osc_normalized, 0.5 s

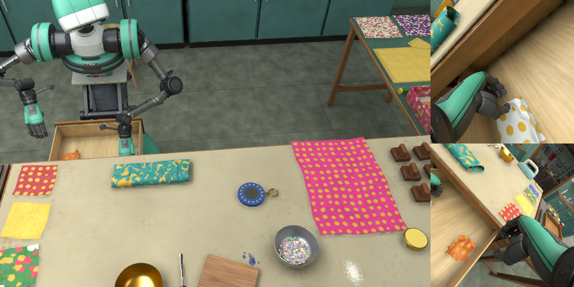R 446 -203 943, 0 0 -100, 97 26 0, 32, tips 15 23 124, 21 70 126, 4 71 125, -13 72 122, -28 73 109. L 473 131 725, -9 0 -100, -100 1 9, 22, tips 15 -28 124, 21 -65 126, 4 -65 125, -12 -66 122, -27 -68 109. Base. Camera 1759 421 2270, -66 8 -75, 10 99 1

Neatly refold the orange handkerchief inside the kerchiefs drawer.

[0.000, 0.000, 0.000, 0.000, 0.000, 0.000, 0.33, 0.000, 0.000, 0.000, 0.000, 0.000, 0.000, 0.000, 0.000, 0.000, 0.000, 0.000, 0.000, 0.000, 0.000, 0.000, 0.071, -0.004, 0.000, -0.002, -0.113, -0.002, 0.55, 0.000, 0.000, 0.000, 0.000, 0.000, 0.000, 0.000, 0.000, 0.000, 0.000, 0.000, 0.000, 0.000, 0.000, 0.000, 0.000, 0.000, 0.000]
